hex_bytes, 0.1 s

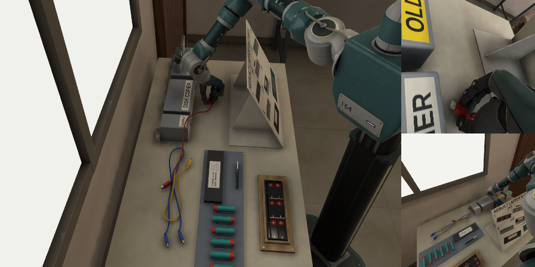R 39 995 1169, -3 99 -16, 72 13 68, 17, tips 15 31 125, 24 64 126, 6 62 126, -10 40 66, -21 39 60. Base. Camera 1012, 0 71 70, 100 -1 0

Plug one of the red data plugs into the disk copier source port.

80180D80A7A081F83ED9D800800800800800800800800800800800800800800800800800800
